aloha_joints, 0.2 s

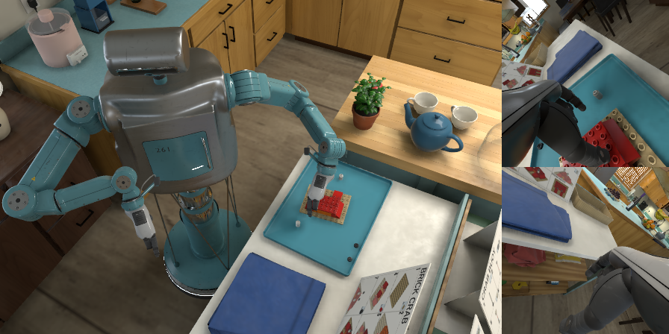R joints 71 45 -89 144 -151 92 -93, 352 -122 983, 0 0 -100, 99 16 0, 54, tips 15 0 124, 16 95 125, 6 43 74. L joints -36 36 36 118 74 -67 -47, 267 423 874, -1 0 -100, -83 56 1, 49, tips 15 -3 124, 15 -91 125, 6 -44 74. Torso joints 365. Base. Camera 1050 114 2130, -62 8 -78, 19 98 -6
[-0.622, 0.634, 0.630, 2.058, 1.297, -1.165, -0.817, 0.51, 0.015, -0.003, 0.124, 0.015, -0.091, 0.125, 0.006, -0.044, 0.074, 1.236, 0.786, -1.562, 2.513, -2.628, 1.613, -1.625, 0.57, 0.015, 0.000, 0.124, 0.016, 0.095, 0.125, 0.006, 0.043, 0.074, 0.365, 0.000, 0.000, 0.000]

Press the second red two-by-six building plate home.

[-0.600, 0.665, 0.649, 2.018, 1.340, -1.179, -0.834, 0.52, 0.015, -0.002, 0.124, 0.015, -0.091, 0.125, 0.006, -0.044, 0.074, 1.236, 0.785, -1.562, 2.512, -2.628, 1.613, -1.625, 0.57, 0.015, -0.001, 0.124, 0.016, 0.095, 0.125, 0.006, 0.043, 0.074, 0.365, 0.000, 0.000, 0.000]
